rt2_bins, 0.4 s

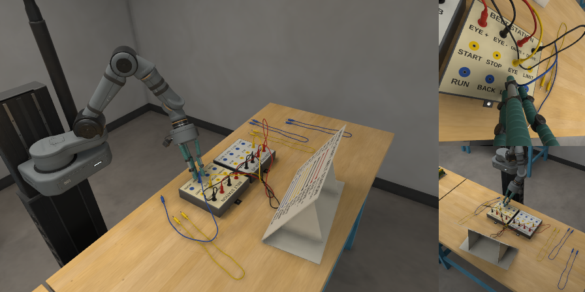R 483 327 75, 51 -22 -83, 76 -34 56, 24. Base. Camera 1137 -337 832, -52 64 -56, 80 60 -5

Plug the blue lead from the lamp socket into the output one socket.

0 125 129 136 128 128 128 207 128 128 128
